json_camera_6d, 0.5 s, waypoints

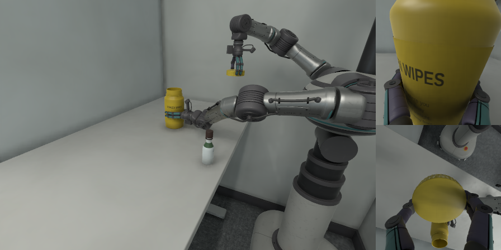R 194 -220 760, -2 92 39, 11 39 -92, 63, tips 0 -37 96, 8 38 97, -8 37 97. L -60 -58 816, -76 -22 61, 65 -29 71, 77, tips 0 45 96, 8 -43 97, -8 -43 97. Camera 336, 2 -92 -39
{"right": {"position": [0.194, -0.220, 0.760], "rotation": [0.994, -0.029, 0.107, 0.110, 0.388, -0.915], "gripper": 0.063, "thumb": [0.000, -0.037, 0.096], "index": [0.008, 0.038, 0.097], "middle": [-0.008, 0.037, 0.097]}, "left": {"position": [-0.060, -0.058, 0.816], "rotation": [-0.021, -0.933, -0.358, 0.648, -0.285, 0.706], "gripper": 0.077, "thumb": [0.000, 0.045, 0.096], "index": [0.008, -0.043, 0.097], "middle": [-0.008, -0.043, 0.097]}}

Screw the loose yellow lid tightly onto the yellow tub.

{"right": {"position": [0.188, -0.220, 0.761], "rotation": [0.952, -0.106, 0.286, 0.304, 0.374, -0.876], "gripper": 0.048, "thumb": [0.000, 0.002, 0.086], "index": [0.008, 0.004, 0.091], "middle": [-0.008, 0.003, 0.091]}, "left": {"position": [-0.043, -0.071, 0.812], "rotation": [-0.021, -0.933, -0.358, 0.648, -0.285, 0.706], "gripper": 0.061, "thumb": [0.000, 0.003, 0.095], "index": [0.008, -0.010, 0.096], "middle": [-0.008, -0.007, 0.094]}}
